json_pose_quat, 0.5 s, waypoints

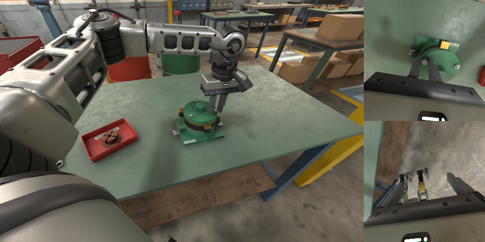R 341 -215 1067, 0 0 -100, 0 -100 0, 110. L 498 170 961, 0 0 -100, -74 68 0, 20. Base. Head 34 43. Camera 109 46 1270, 61 41 -68, 56 -83 0
{"right": {"position": [0.341, -0.215, 1.067], "rotation": [0.000, -1.000, 0.000, 0.000], "gripper": 0.110}, "left": {"position": [0.498, 0.170, 0.961], "rotation": [0.002, -0.401, 0.916, 0.001], "gripper": 0.020}, "base": [0.000, 0.000, 0.000], "head": [0.595, 0.750]}

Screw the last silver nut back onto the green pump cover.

{"left": {"position": [0.498, 0.170, 0.962], "rotation": [0.001, -0.836, 0.549, -0.001]}}
